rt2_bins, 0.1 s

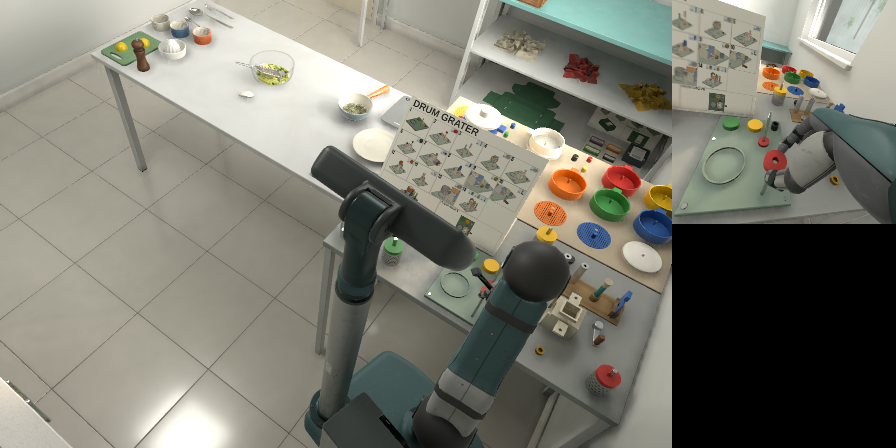R 508 171 1009, 9 41 -91, 98 -21 0, 19, tips 15 21 124, 15 65 125, 6 44 66. Base. Camera -336 -53 2150, 45 44 -78, 77 -64 7

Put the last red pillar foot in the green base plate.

0 128 128 127 128 128 128 244 128 128 128 128 128 128 128 128 128 128 128 128
